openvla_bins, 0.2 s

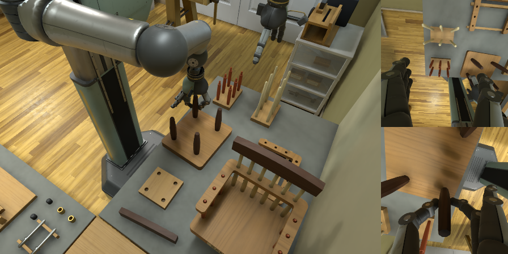R 19 -83 988, 1 61 79, -96 -21 17, 17, tips 0 -18 144, 23 84 143, 0 17 146, -23 83 144. L 250 -266 848, 0 61 79, -54 67 -52, 126, tips 0 76 145, 23 -74 147, 0 -74 147, -23 -74 147. Base. Camera 823, 0 -61 -79

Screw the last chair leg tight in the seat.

128 128 128 128 176 193 5 128 128 128 128 128 128 128 128 128 128 128 128 128 128 128 128 128 128 255 128 128 128 128 128 128 128 128 128 128 128 128 128 128 128
